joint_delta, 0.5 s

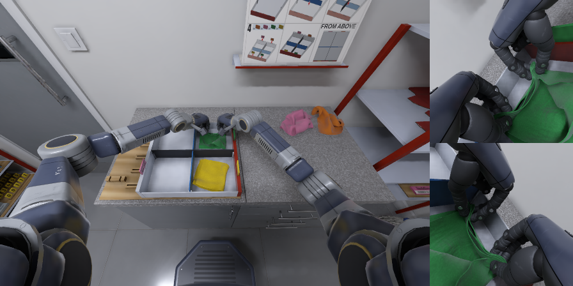R joints 20 48 -60 67 39 -47 2, 641 -38 47, 15 9 -98, 84 52 17, 1, tips 16 37 124, 25 54 126, 5 53 126, -10 43 56, -22 42 50. L joints 28 71 -98 68 59 -30 21, 641 54 48, 14 -9 -99, -83 53 -17, 0, tips 17 -39 123, 24 -55 125, 7 -54 125, -10 -43 56, -22 -41 51. Torso joints 651. Base. Head 0 52. Camera 110 0 635, 61 0 -79, 0 -100 0

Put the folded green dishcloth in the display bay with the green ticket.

R505495499513494494504513t499492500i499510500m501511500r500498506l501497509 L506500501512490495509516t499511501i500489500m499488500r500502506l501502507 B500500500
